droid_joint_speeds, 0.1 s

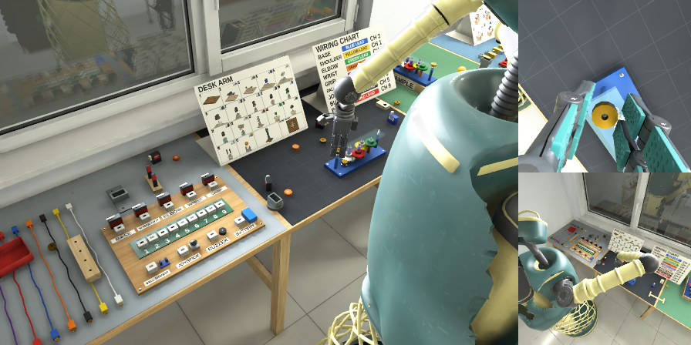R joints 113 24 40 114 -84 -46 -161, 636 -77 104, 0 0 -100, 86 -51 0, 32. Torso joints 704. Base. Camera -362 565 1017, 71 -25 -66, -33 -94 0

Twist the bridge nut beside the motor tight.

[0.00, 0.00, 0.00, 0.00, 0.00, 0.00, 0.00, 0.72, 0.000, 0.000, 0.000, 0.00]
